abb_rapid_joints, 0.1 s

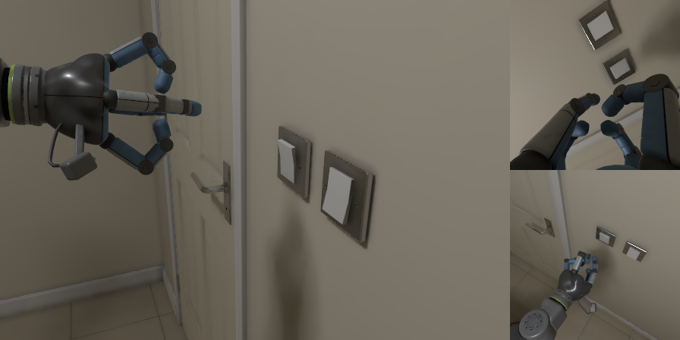R joints 115 32 86 86 -142 -29 4, 534 -381 1289, 99 -3 -15, -1 97 -25, 7, tips 0 0 147, 23 0 108, 0 23 109, -23 0 109. Camera 426 -835 1388, 37 86 -36, 92 -39 1
MoveAbsJ [114.7,32.2,86.3,86.3,-142.0,-29.5,3.5], vmax, fine, tool0;
g_MoveTo 6.9;
Set_thumb [0.0,0.0,147.0];
Set_index [22.9,0.1,108.4];
Set_middle [0.0,22.9,108.7];
Set_ring [-23.2,0.0,108.5];

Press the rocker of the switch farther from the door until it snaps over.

MoveAbsJ [112.1,39.6,85.9,88.2,-142.6,-22.2,-1.1], vmax, fine, tool0;
g_MoveTo 7.0;
Set_thumb [0.0,0.1,146.5];
Set_index [23.0,0.2,108.4];
Set_middle [0.0,23.1,108.6];
Set_ring [-23.3,0.1,108.4];
